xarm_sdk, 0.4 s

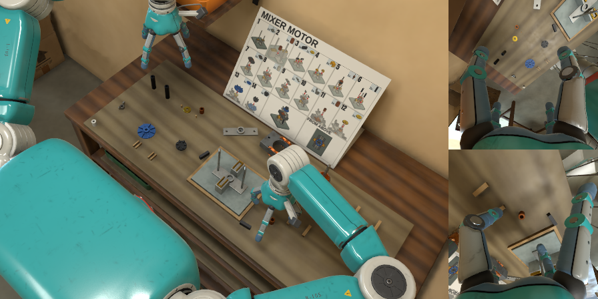R 398 -204 85, 0 0 -100, -23 97 0, 81, tips 0 -51 123, 94 0 111, 0 44 123, -94 0 111. L 465 214 307, 0 0 -100, 0 -100 0, 126, tips 0 73 123, 73 0 123, 0 -73 123, -73 0 123. Base. Camera -55 -352 1034, 45 31 -84, 64 -77 6
right.set_servo_cartesian([398.1, -203.6, 85.3, -180.0, 0.0, -166.7])
right.set_gripper_position(548)
right.move_thumb(0.0, -50.5, 123.3)
right.move_index(93.8, 0.0, 110.8)
right.move_middle(0.0, 44.2, 123.4)
right.move_ring(-93.7, 0.0, 110.8)
left.set_servo_cartesian([464.6, 214.2, 307.1, 179.9, 0.1, 0.0])
left.set_gripper_position(850)
left.move_thumb(0.0, 72.7, 123.1)
left.move_index(72.8, 0.0, 123.1)
left.move_middle(0.0, -72.8, 123.1)
left.move_ring(-72.8, 0.0, 123.1)
base.move(0.0, 0.0, 0.0)

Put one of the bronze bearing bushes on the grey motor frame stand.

right.set_servo_cartesian([397.7, -214.6, 65.4, -180.0, -0.1, -164.7])
right.set_gripper_position(344)
right.move_thumb(0.0, -36.6, 123.3)
right.move_index(96.0, 0.0, 108.6)
right.move_middle(0.0, 24.3, 123.5)
right.move_ring(-96.0, 0.0, 108.6)
left.set_servo_cartesian([464.7, 214.3, 307.1, 180.0, 0.1, 0.0])
